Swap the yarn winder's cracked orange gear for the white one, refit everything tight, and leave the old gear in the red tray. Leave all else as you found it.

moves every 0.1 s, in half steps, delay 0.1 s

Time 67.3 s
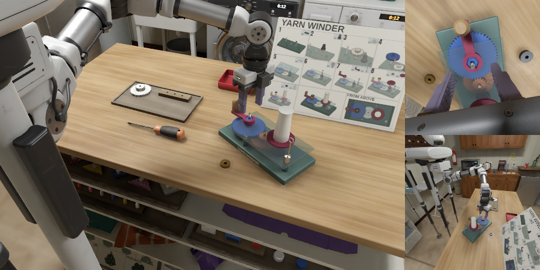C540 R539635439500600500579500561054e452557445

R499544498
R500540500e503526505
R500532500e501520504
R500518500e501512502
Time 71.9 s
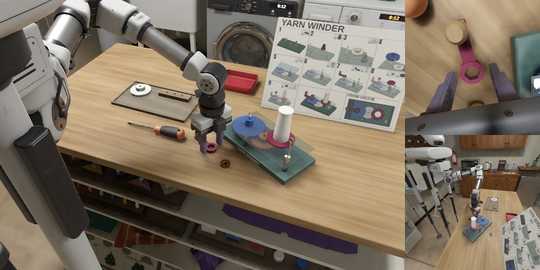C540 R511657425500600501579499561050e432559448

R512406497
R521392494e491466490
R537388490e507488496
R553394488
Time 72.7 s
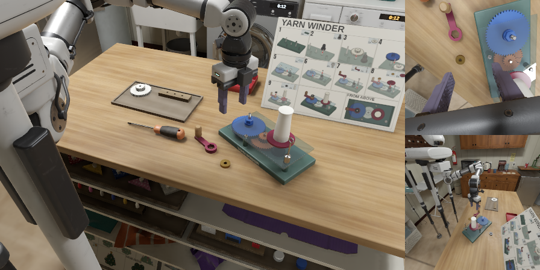C540 R533616420500600500579500561058e446551444

R611472475
R605486476
R584502482
R559512489
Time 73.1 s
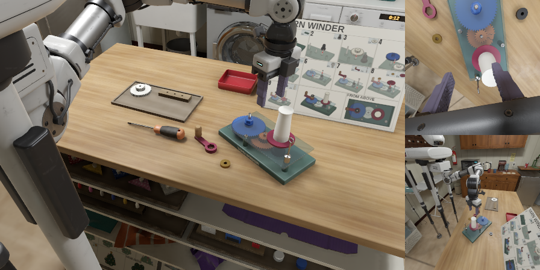C540 R552612415499600500579500561058e467552437

R530512494
hold
hold
hold
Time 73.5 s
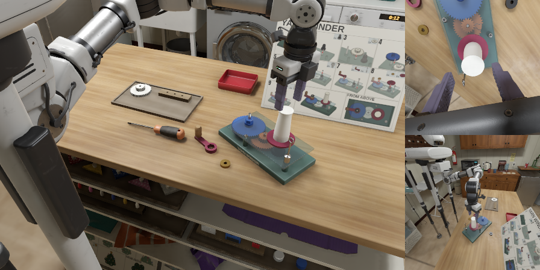C540 R558614414500600501579500561058e471553436

R501516502499502498496
R501532504
R499554504
R499568502
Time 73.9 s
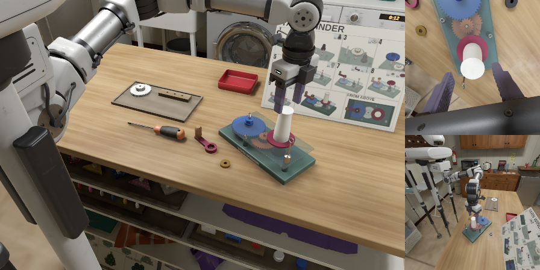C540 R558618415501600500580499560057e471556437

R500562500
R500546500
R500522500
R500508500
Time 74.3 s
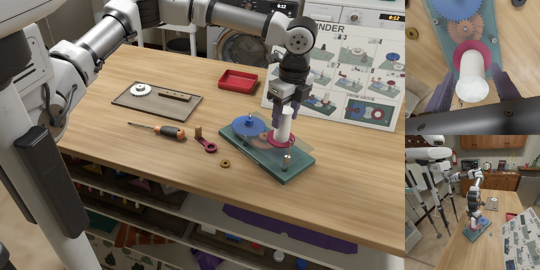C540 R558630415500600500580499560054e471560438

hold
R500500500500500500477
hold
hold
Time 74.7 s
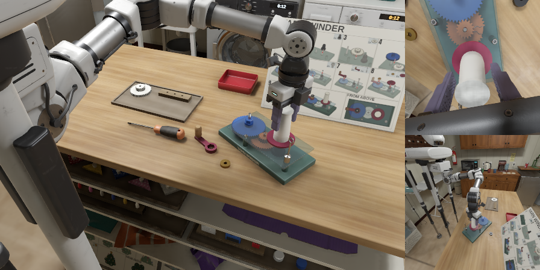C540 R558630415500600500580499560047e471560438

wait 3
R500500500500500500492
hold
hold
R500478500
R499458502
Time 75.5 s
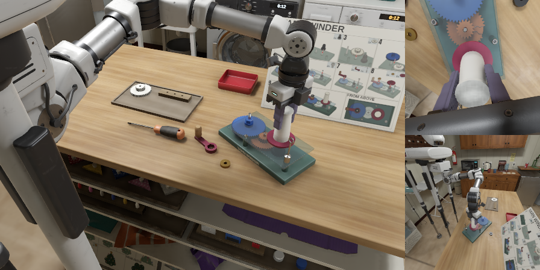C540 R558630415500600500580500560036e471560438

R485446514
R466446530
R443458550
R425476569
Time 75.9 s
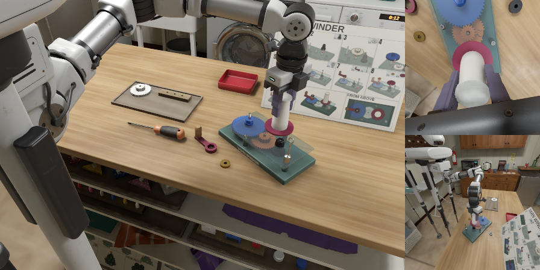C540 R551618421501600501580499560036e463554440

R417492576498500501500
R417502578
R417508578
R417514576
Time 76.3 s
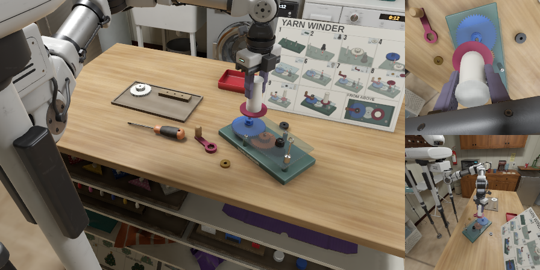C540 R536617435501600500580499560036e443553445

R419524575
R422538572
R432556564
R442570553
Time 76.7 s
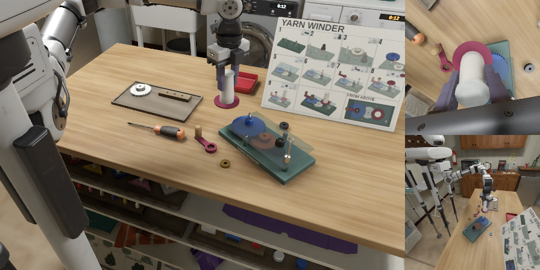C540 R517626453501600500580499560036e427557448

R464572534
R482560517
R495534505
hold
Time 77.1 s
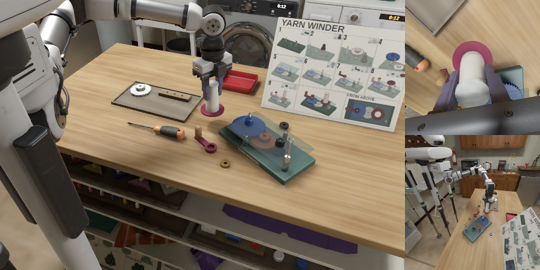C540 R512638457501600500580500560036e423563449

R500500500
R500500500
R500504500
R499518498
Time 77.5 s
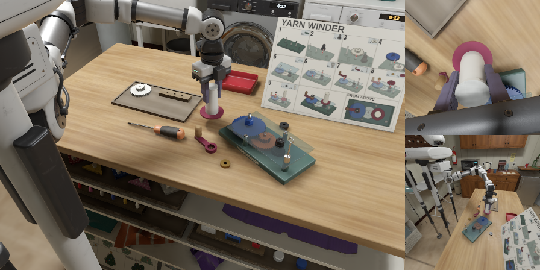C540 R512639458501600500580499560036e423563449

R499532496
R499534496
R499526498
R499514498
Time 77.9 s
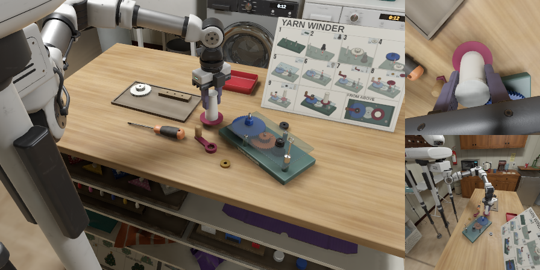C540 R512645457500600500580500560036e424566449

hold
R500504500
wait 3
R500502500500500500518
hold
hold
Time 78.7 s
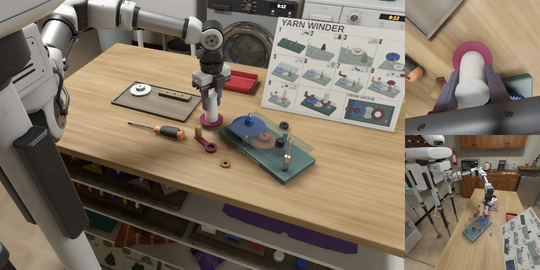C540 R512645457500600501580499560036e424566449

hold
hold
hold
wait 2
R500480500
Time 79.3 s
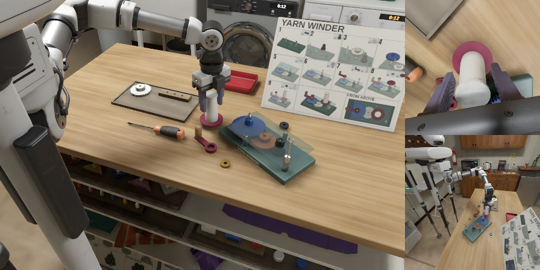C540 R512645457501600500580499560054e424566449

R500460500
R500440500
R501432498500506500482
R514436482498538501500
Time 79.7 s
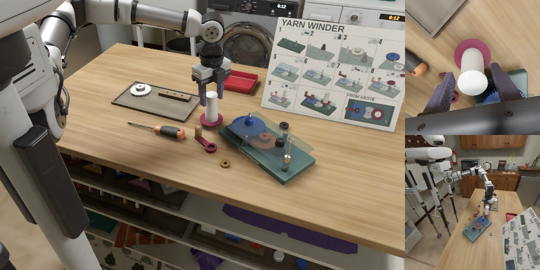C540 R512636457501600500580499560054e423560448

R530446463498574501500
R544460447500594500500
R552474437500600500500
R555484434500600500500
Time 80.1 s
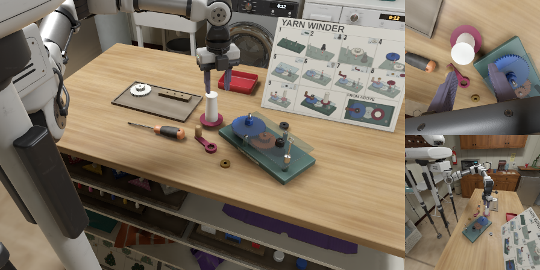C540 R518625448501600500600499509036e430558448

R557488433500600500500
R554490432500600500500
R556492431500600500500
R556494431500602500500
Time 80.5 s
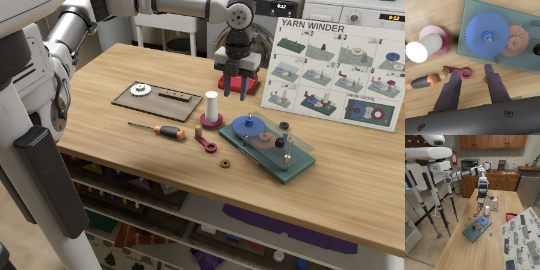C540 R532623432500600500574500432036e443560447

R556498431500602500500
R556498431498600501500
R555498434498600501500
R555498434500600500500
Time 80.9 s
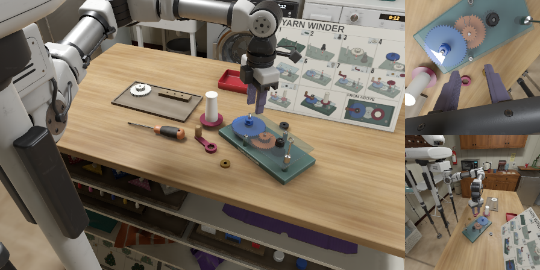C540 R544622417500600499508499400036e458563444

R556500431499600498500
R556502431499600498500
R553506436500596500500
R542508448500578500500
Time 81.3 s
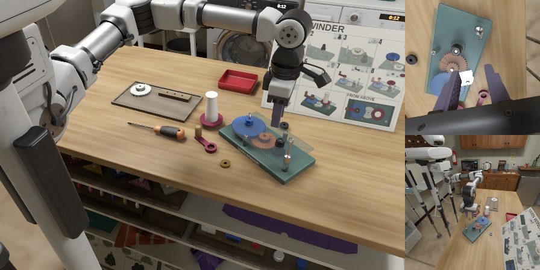C540 R556622403500600500439500421036e473566438

R528510464500556500500
R514508484499530498500
hold
hold
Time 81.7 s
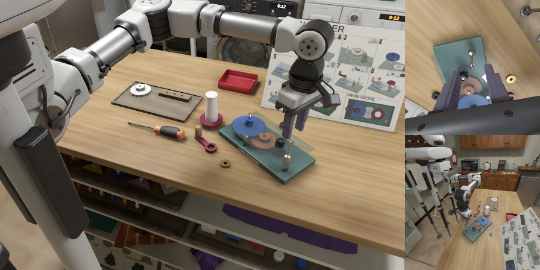C540 R560624398500600500420500439036e477567436

R500500500500500500500
hold
R499502498500500500496
R499508498
R499522498
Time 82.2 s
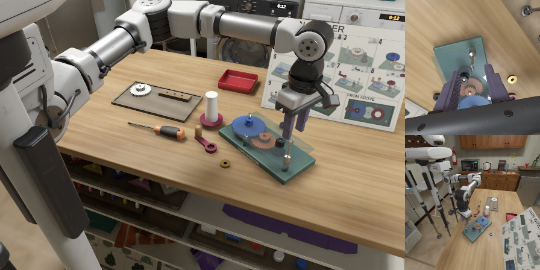C540 R560625398500600500420500440036e478568436

R500544500
R500564500
R500576500
R500574500
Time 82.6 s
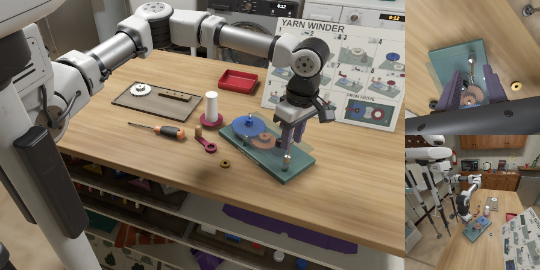C540 R559639398500600500420500440032e478574436

R500560500
R500542500
R500522500
hold
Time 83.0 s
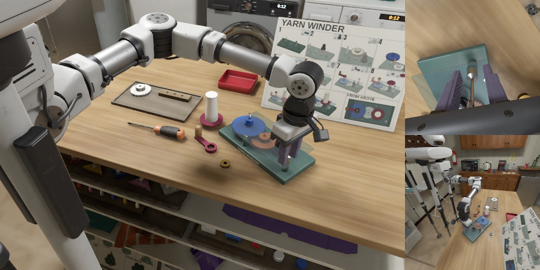C540 R560647398500600500420500440032e478578436

hold
R500500500500500500475
hold
hold
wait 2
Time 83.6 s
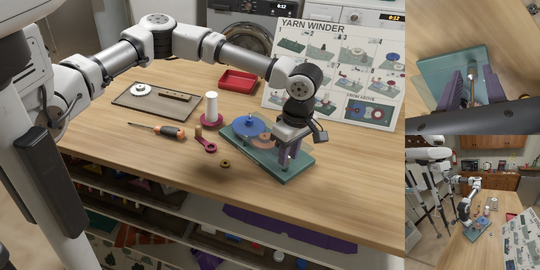C540 R560647398500600500420500440015e478578437

hold
hold
hold
R500468500
R496438501
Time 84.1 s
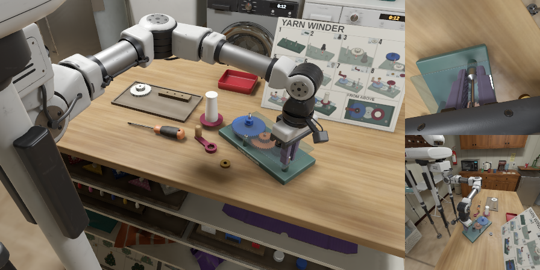C540 R560645398500600500420500440014e478577437

R473436507
R444456515
R419478523501500502500
R403496526
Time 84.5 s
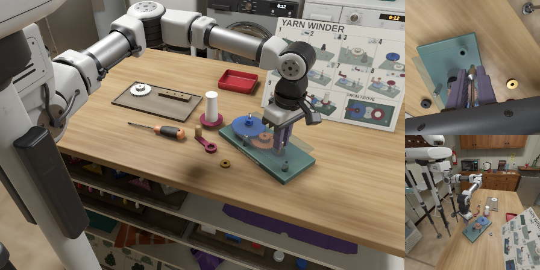C540 R546635401500600500420500440014e469571441

R399510527
R399522527
R407540525
R419554522
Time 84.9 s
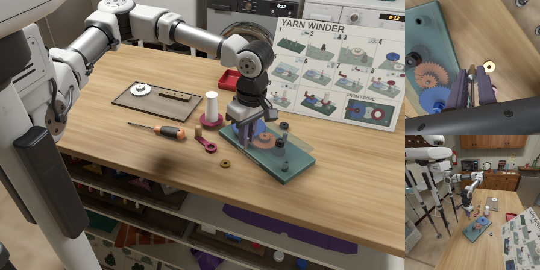C540 R528639406500600500420500440014e449572448

R446562514
R471560508
R490538503
R498514501
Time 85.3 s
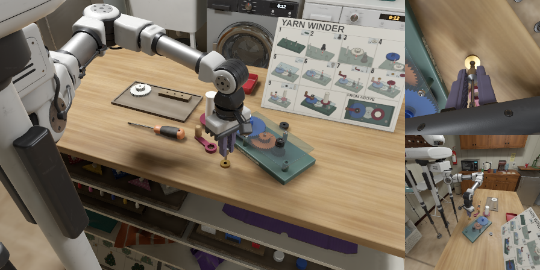C540 R520651408500600500420500440014e442577450

hold
hold
R501504502
R501508502
R501512502
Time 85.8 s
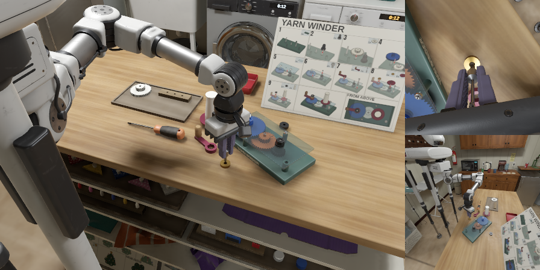C540 R521651409500600500420500440014e442578450

R500512500
R500512500
R500512500
R500508500
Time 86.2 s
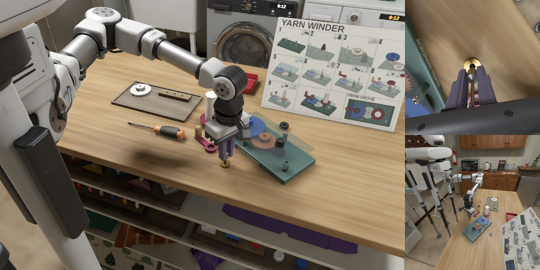C540 R521654409500600500420500440014e442579450

hold
hold
R500500500500500500518
hold
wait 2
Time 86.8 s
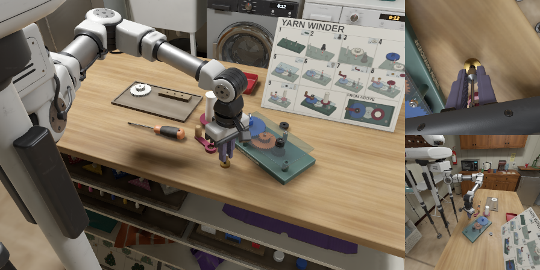C540 R521655409500600500420500440027e442579450

hold
hold
hold
hold
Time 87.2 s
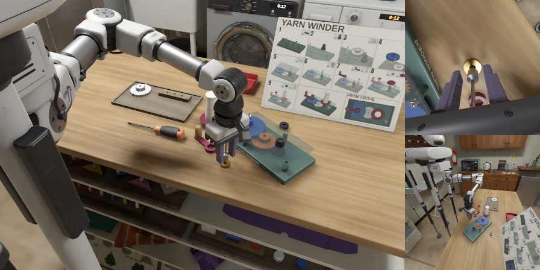C540 R521655409500600500420500440032e442579450

hold
R500482500
R500460500
R500442500
R500432500
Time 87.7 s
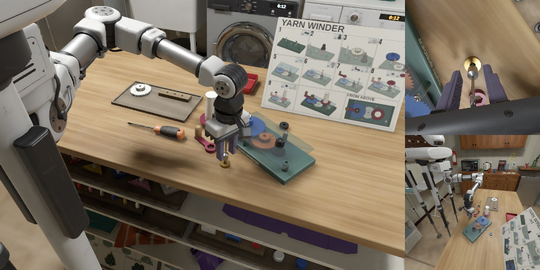C540 R521647409500600500420500440032e442575450

R500428500
R501428502500506500489
R508444508500542500500
R519462516498582501500
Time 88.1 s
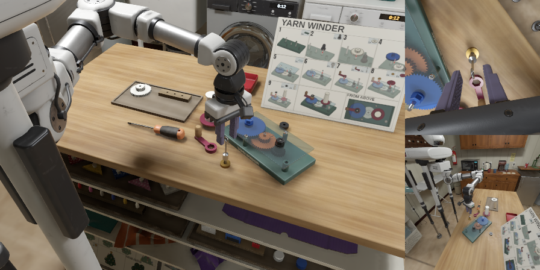C540 R521634409500600501417501444032e440568449

R528480526498606501500
R533492533500612500500
R536500534500614500500
R534506534500614500500
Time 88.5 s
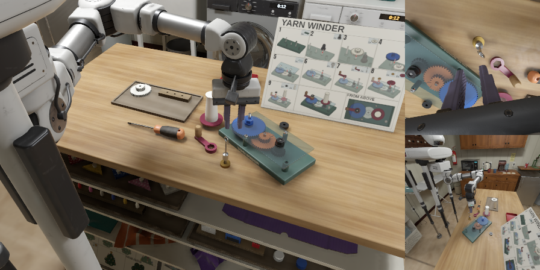C540 R528630416500600500404500527021e444570449

R534516534500612500500
R531524531500612500500
R525534524500612500500
R517538516500608500500
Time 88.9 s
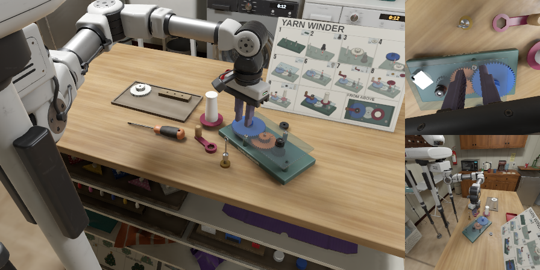C540 R534635422500600499455501589021e448575449

R509534510501588498500
R505526503501564498500
R501514502500536500500
R500506500
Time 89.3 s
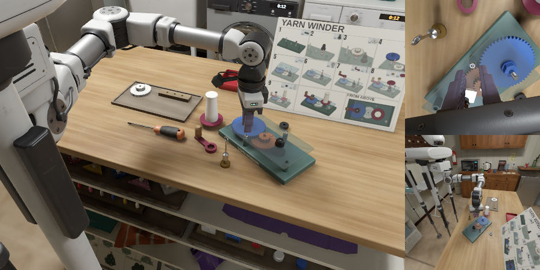C540 R535641423500600500501500600021e449578449

hold
hold
R500516500502500499497
R500530500
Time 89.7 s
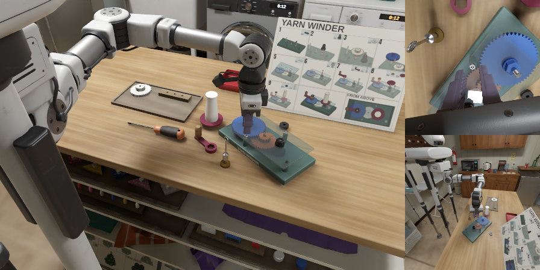C540 R535642423500600500504500600021e449579449

R501532498
R502522499
R500512500
hold
